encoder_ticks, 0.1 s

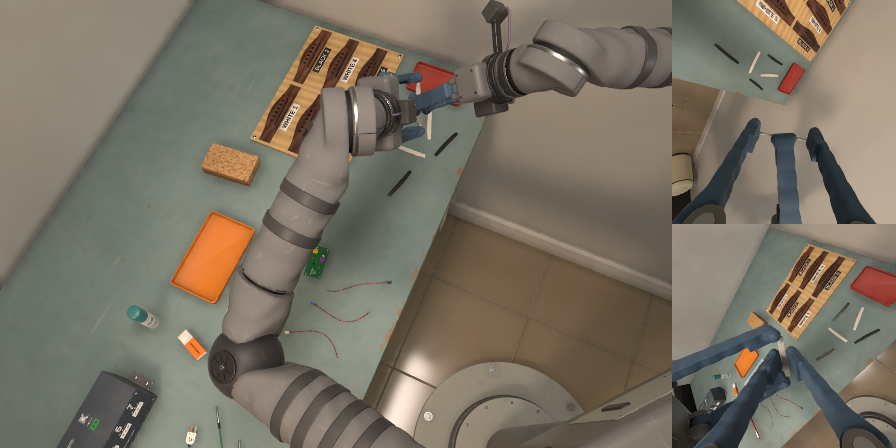R joints 82 28 -71 105 -140 85 58, 608 27 287, 49 45 -74, 4 -87 -50, 8. L joints 70 34 -53 102 -130 91 93, 611 45 290, 35 -57 -74, 75 -30 59, 68. Camera 182 309 1071, 36 -8 -93, -42 -91 -8
2979,2365,1244,3244,452,3011,2703,8,2847,2436,1449,3205,571,3080,3101,68

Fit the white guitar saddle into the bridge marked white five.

2979,2365,1244,3244,452,3011,2703,21,2847,2436,1449,3205,572,3080,3101,65
